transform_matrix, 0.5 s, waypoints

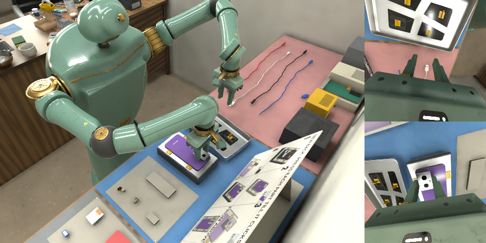R 595 21 73, 1 0 -100, 1 -100 0, 33. L 513 270 108, 0 -1 -100, -99 15 0, 40. Base. Camera 901 -401 790, -46 50 -73, 74 67 -1
right matrix: 1.000 0.005 0.006 0.595 0.005 -1.000 0.000 0.021 0.006 0.000 -1.000 0.073; gripper: 0.033
left matrix: -0.148 -0.989 -0.002 0.513 -0.989 0.148 -0.007 0.270 0.007 0.001 -1.000 0.108; gripper: 0.040
base: 0.000 0.000 0.000

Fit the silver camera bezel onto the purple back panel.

right matrix: 1.000 0.005 0.005 0.596 0.005 -1.000 0.000 0.021 0.005 0.000 -1.000 0.062; gripper: 0.030
left matrix: -0.147 -0.989 0.002 0.512 -0.989 0.147 -0.004 0.269 0.004 -0.003 -1.000 0.107
